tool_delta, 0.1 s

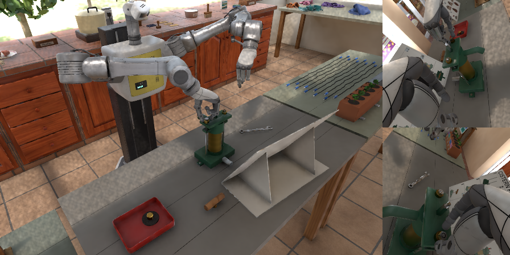R 46 542 849, -1 100 -1, 96 1 28, 10, tips 15 32 135, 17 70 135, 7 47 80, -11 43 71. L 209 499 1066, 0 100 0, 34 0 94, 12, tips 15 -31 134, 16 -70 135, 7 -47 80, -11 -43 71. Base. Camera 765, -2 57 82, 100 3 0

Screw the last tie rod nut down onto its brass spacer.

R499499501499502442499t500500500i500500500m500500500r500500500 L500500500500500500501t500500500i500501500m500500499r500500500 B500500500
